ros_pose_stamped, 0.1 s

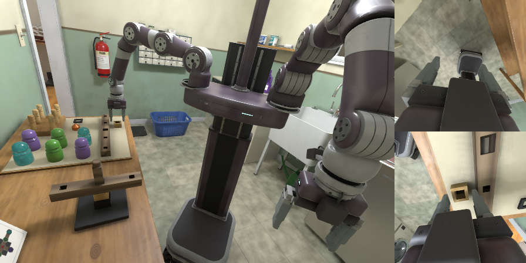R 53 -640 863, 2 -1 -100, 70 -71 2, 55. L 515 250 1039, 0 0 -100, 0 -100 0, 94. Base. Camera 831 86 1351, -86 -25 -45, -35 92 15
right_pose: {position: {x: 0.0526, y: -0.6400, z: 0.8626}, orientation: {x: 0.925, y: 0.381, z: 0.006, w: 0.007}}
right_gripper: {position: 0.0554}
left_pose: {position: {x: 0.5146, y: 0.2505, z: 1.0387}, orientation: {x: -1.000, y: 0.000, z: 0.001, w: 0.000}}
left_gripper: {position: 0.0940}
base: {forward: 0.0000, left: 0.0000, turn_left: 0.000}

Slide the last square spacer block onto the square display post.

right_pose: {position: {x: 0.0525, y: -0.6409, z: 0.8546}, orientation: {x: 0.925, y: 0.381, z: 0.001, w: 0.006}}
left_pose: {position: {x: 0.5145, y: 0.2503, z: 1.0388}, orientation: {x: -1.000, y: 0.000, z: 0.001, w: 0.000}}
